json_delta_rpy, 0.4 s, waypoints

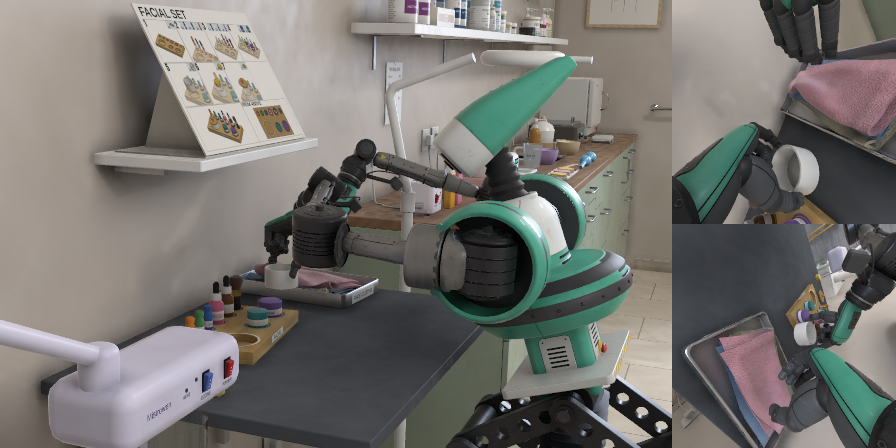R 604 -322 907, 44 -11 -89, -11 98 -18, 36, tips 15 21 124, 21 72 125, 4 73 125, -12 72 122, -27 75 109. L 619 -118 877, 14 23 -96, -87 50 0, 45, tips 15 -6 125, 15 -86 126, 7 -45 63, -10 -42 56, -22 -41 51. Base. Camera -240 1652 1343, 38 -91 -18, -92 -39 2

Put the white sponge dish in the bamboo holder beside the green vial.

{"right": {"position": {"x": 0.1, "y": 0.3, "z": 0.2}, "thumb": {"thumb_x": 0.1, "thumb_y": -0.6, "thumb_z": -0.2}, "index": {"index_x": 0.0, "index_y": -0.2, "index_z": 0.0}, "middle": {"middle_x": -0.1, "middle_y": -0.1, "middle_z": -0.3}, "ring": {"ring_x": 0.0, "ring_y": 0.5, "ring_z": 0.3}, "little": {"little_x": 0.0, "little_y": 0.2, "little_z": 0.0}}, "left": {"position": {"x": -31.8, "y": 53.4, "z": 17.1}, "rotation": {"roll": -0.1, "pitch": 0.5, "yaw": -3.4}, "grip": 0.31, "thumb": {"thumb_x": 0.5, "thumb_y": -22.4, "thumb_z": -1.9}, "index": {"index_x": 1.7, "index_y": 21.7, "index_z": -2.0}, "middle": {"middle_x": 0.0, "middle_y": 0.4, "middle_z": 0.0}, "ring": {"ring_x": -0.1, "ring_y": -1.0, "ring_z": -0.5}, "little": {"little_x": 0.1, "little_y": -0.9, "little_z": 0.0}}, "base": {"forward": 0.0, "left": 0.1, "turn_left": 0.0}}
